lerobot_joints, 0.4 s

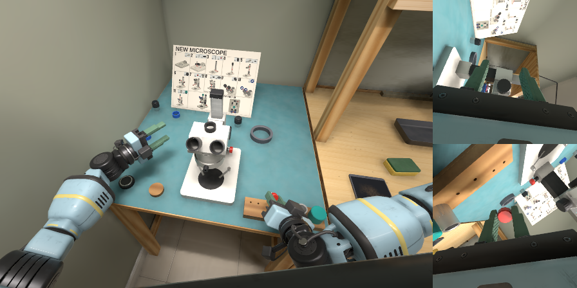R joints 82 46 -124 131 -17 -89 -35, 401 -204 110, 87 -2 -50, 26 87 42, 24. L joints 48 17 -26 58 127 -39 -11, 663 126 160, 64 -77 3, -3 1 100, 56. Torso joints 485. Base. Head -6 47. Camera 135 -8 647, 68 -7 -73, -10 -99 0
{"right_j1.pos": 81.9, "right_j2.pos": 45.9, "right_j3.pos": -123.9, "right_j4.pos": 131.2, "right_j5.pos": -17.5, "right_j6.pos": -88.9, "right_j7.pos": -35.4, "right_grip.pos": 22, "left_j1.pos": 48.5, "left_j2.pos": 16.6, "left_j3.pos": -25.9, "left_j4.pos": 57.9, "left_j5.pos": 126.6, "left_j6.pos": -39.1, "left_j7.pos": -11.5, "left_grip.pos": 51, "t1.pos": 484.7, "forward.pos": 0.0, "left.pos": 0.0, "turn_left.pos": 0.0, "pan.pos": -5.7, "tilt.pos": 47.0}

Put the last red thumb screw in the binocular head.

{"right_j1.pos": 72.9, "right_j2.pos": 46.4, "right_j3.pos": -122.9, "right_j4.pos": 127.5, "right_j5.pos": -41.5, "right_j6.pos": -90.0, "right_j7.pos": -41.9, "right_grip.pos": 14, "left_j1.pos": 48.5, "left_j2.pos": 16.5, "left_j3.pos": -25.8, "left_j4.pos": 57.8, "left_j5.pos": 126.6, "left_j6.pos": -39.2, "left_j7.pos": -11.6, "left_grip.pos": 51, "t1.pos": 485.0, "forward.pos": 0.0, "left.pos": 0.0, "turn_left.pos": 0.0, "pan.pos": -5.7, "tilt.pos": 47.0}
